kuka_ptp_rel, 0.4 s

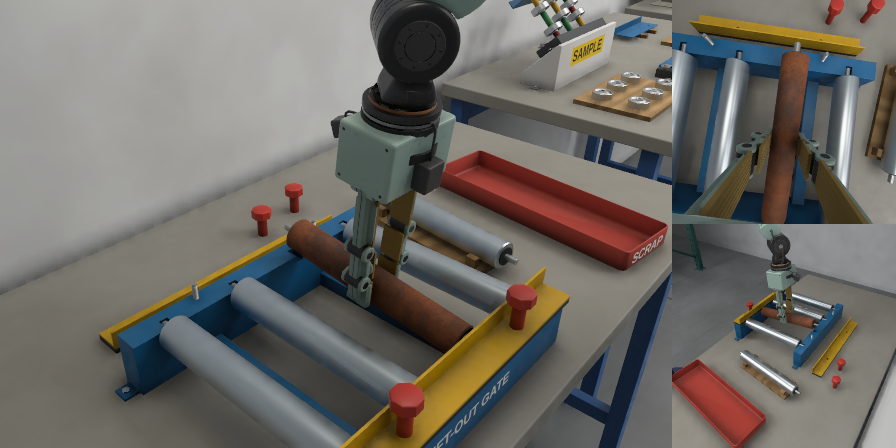R joints -37 43 106 -11 25 47, 674 455 108, 13 -1 -99, 1 -100 1, 46. Torso joints 151. Base. Camera 224 1004 611, 59 -62 -51, -73 -69 -1

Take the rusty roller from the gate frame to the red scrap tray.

PTP_REL {A1 0.46, A2 0.43, A3 -1.18, A4 0.37, A5 0.73, A6 -0.85}
GRIP(37.1)
